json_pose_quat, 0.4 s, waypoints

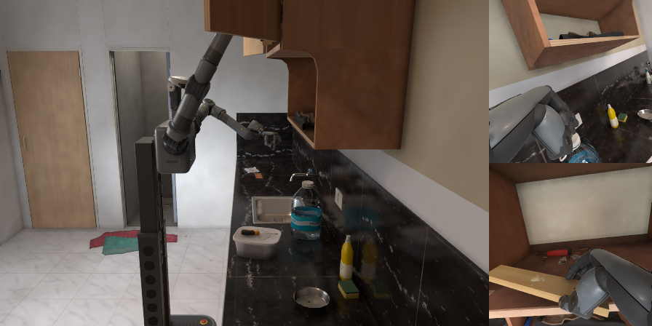R 524 -150 1105, 38 64 -67, 92 -31 23, 34, tips 17 21 123, 26 69 124, 6 74 125, -14 43 56. L 588 202 521, 21 -54 -82, -79 39 -47, 0, tips 24 -43 81, 23 -47 124, 6 -44 75, -13 -40 67. Camera 405 -1947 961, 0 97 -24, 100 0 0
{"right": {"position": [0.524, -0.150, 1.105], "rotation": [0.141, -0.713, -0.572, -0.379], "gripper": 0.034, "thumb": [0.017, 0.021, 0.123], "index": [0.026, 0.069, 0.124], "middle": [0.006, 0.074, 0.125], "ring": [-0.014, 0.043, 0.056]}, "left": {"position": [0.588, 0.202, 0.521], "rotation": [0.039, 0.463, -0.833, 0.301], "gripper": 0.000, "thumb": [0.024, -0.043, 0.081], "index": [0.023, -0.047, 0.124], "middle": [0.006, -0.044, 0.075], "ring": [-0.013, -0.040, 0.067]}}

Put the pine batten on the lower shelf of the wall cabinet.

{"right": {"position": [0.575, -0.121, 1.092], "rotation": [0.136, -0.726, -0.564, -0.371], "gripper": 0.019, "thumb": [0.023, 0.065, 0.104], "index": [0.025, 0.049, 0.117], "middle": [0.006, 0.045, 0.112], "ring": [-0.013, 0.043, 0.056]}, "left": {"thumb": [0.023, -0.044, 0.080], "index": [0.023, -0.047, 0.123]}}
